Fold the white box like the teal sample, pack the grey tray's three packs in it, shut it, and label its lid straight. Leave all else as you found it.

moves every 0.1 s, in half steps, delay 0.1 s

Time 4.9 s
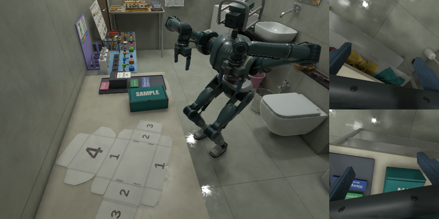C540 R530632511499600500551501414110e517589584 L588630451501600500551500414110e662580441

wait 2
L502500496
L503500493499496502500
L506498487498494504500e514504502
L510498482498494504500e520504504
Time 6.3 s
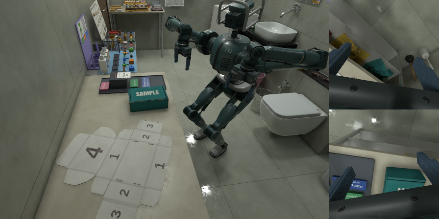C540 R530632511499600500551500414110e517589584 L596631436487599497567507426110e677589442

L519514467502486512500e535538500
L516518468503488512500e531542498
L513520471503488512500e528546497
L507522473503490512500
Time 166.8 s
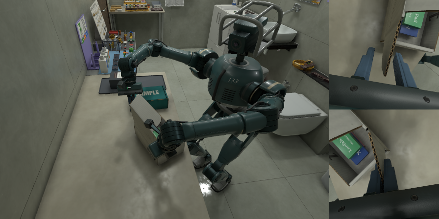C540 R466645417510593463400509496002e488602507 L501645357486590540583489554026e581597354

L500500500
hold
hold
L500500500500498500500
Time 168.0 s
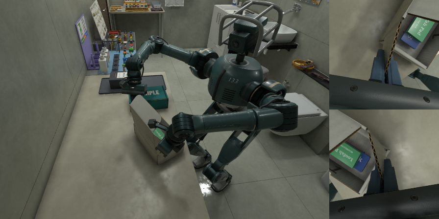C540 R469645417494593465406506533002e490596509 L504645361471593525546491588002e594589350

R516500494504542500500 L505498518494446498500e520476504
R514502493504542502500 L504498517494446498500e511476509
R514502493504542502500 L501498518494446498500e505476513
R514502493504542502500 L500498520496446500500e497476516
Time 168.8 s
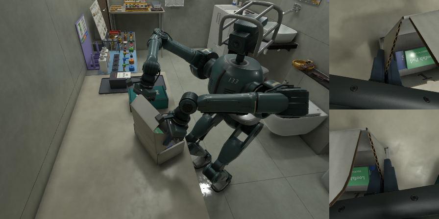C540 R475645414468592478444500583002e497584501 L505645369465593489469499595002e595579356

R519514497488532519500 L495504522496448505500e473480532
R520518500482524527500 L499506523494450508500e476484529
R517524505479514532500 L506510522489460519500e489492515
R517528507478504536500 L511514520485472530500e499498502
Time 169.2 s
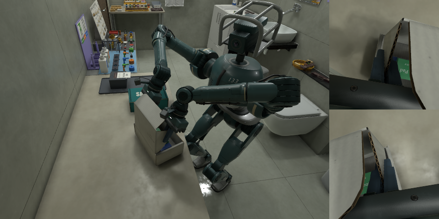C540 R478647414448582474460504592002e500579500 L505647373462587469438500578003e591575362

R515530511480498537500 L517520516480486537500e503500497
R512532512482496536500 L520524515474496539500e498512490
R509530510486494531500 L518526510472504538500e489524484
R505528509491494526500 L514524508471510536500e481538479
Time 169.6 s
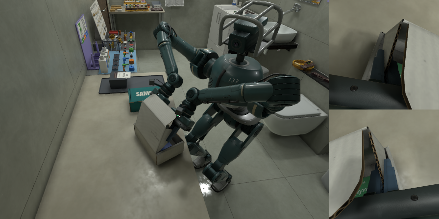C540 R482651416430559460455507589002e501578499 L509651376441566454435495576003e591578360

R504522506495496517500 L508518506477510527500e481536483
R503516503498498510500 L505510504485506520500
R501512503501498503500 L501504503491504511500
hold
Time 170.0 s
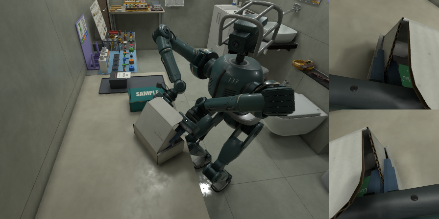C540 R482653417425548455452506588002e500581496 L511654376431552450439496579003e588583358

hold
L497498501498502504500
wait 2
L500498500497504503531
L501498498494508499500
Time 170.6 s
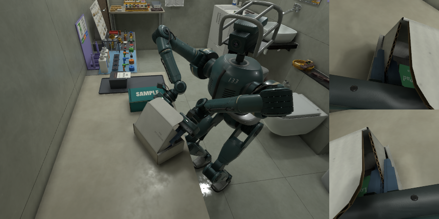C540 R482654417425548455452506587002e500581496 L511654376430551450440497580007e588583357

R500504500 L502498496492512499500
L501500492491512496500e515510485
L501502492493510497500e513516480
L503500497495508496500e512512483
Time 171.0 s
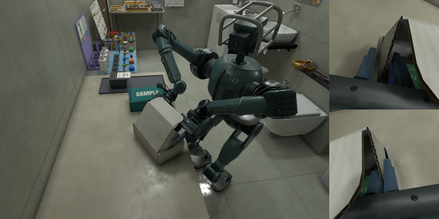C540 R482653417425549455452506587002e500580496 L511654375428550453447502585033e591584355

L512494507501504494500
L525486517507500488500
L542476529515502476500
L554470537518506464514
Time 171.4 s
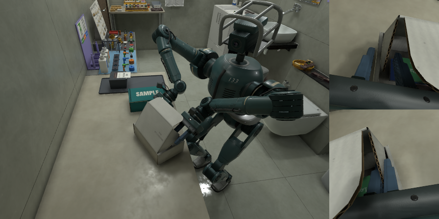C540 R482653417425549455452506587002e500580496 L517651379432560457449503586033e596581354

L556460542513514460500e562454514
L553450543503522462500e558456517
L545438541488534468500e550460520
L537430540477542473500
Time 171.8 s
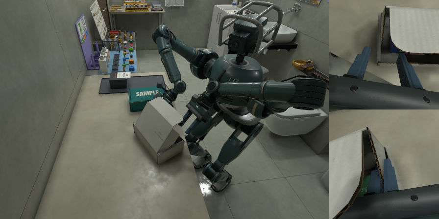C540 R482653417425549455452506587002e500580496 L528641388444577468465514593047e609572357

L525430537471544476500
L509438534470544478500
L478454530470544478500
L451468527470546478500
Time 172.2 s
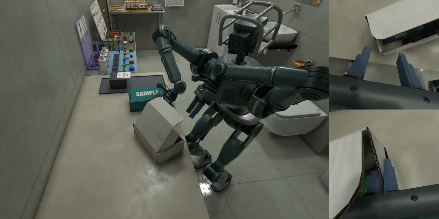C540 R483653417425549455452506588002e500580496 L530628396447579469500537593047e611567362

L429480524470546478500
L416486522470546478500
R498506499503500499500 L412488523470546478500e425500542
L412488523469546480500
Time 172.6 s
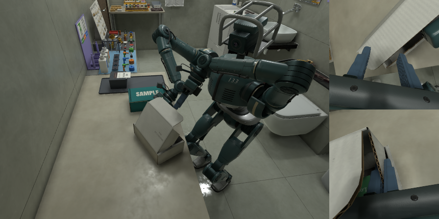C540 R483653417425549455452506587002e500580496 L513624401450581469537553576047e596566369

L417488521469544480500
L422490519473540482500
L439500515480532487500
L460512511484524491500
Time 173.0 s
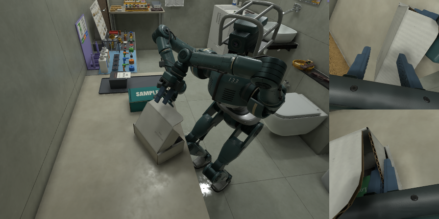C540 R483653417425549455452506587002e500580496 L497622405452581467563558551047e582569377

L480524506
L494528504
L502520501
hold
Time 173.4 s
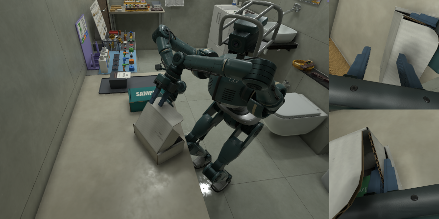C540 R483653417425549455452506587002e500580496 L495627406452581467567559546047e579571378

L501502498500500500500
hold
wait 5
R497506501504498500531 L499502497
R497506501508492501500e493510512
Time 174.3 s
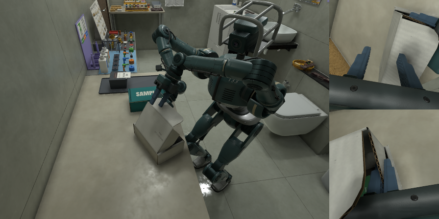C540 R483653417425549455452506587002e500580496 L495627406452581467567559546047e579571378

R497504503510488502500e484520526
R496500505509486504500e481524533 L500500500
R496500505507486505500e483520530
R500498504506490502500e490514524
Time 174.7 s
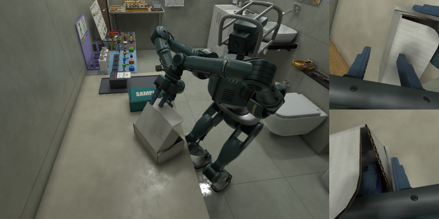C540 R482654418428550452444499583033e496585502 L495627406452581467567559546047e579571378

R511494509506494496500
R525488517509498489500
R540478528517498477500
R553472538524494469500e529454548
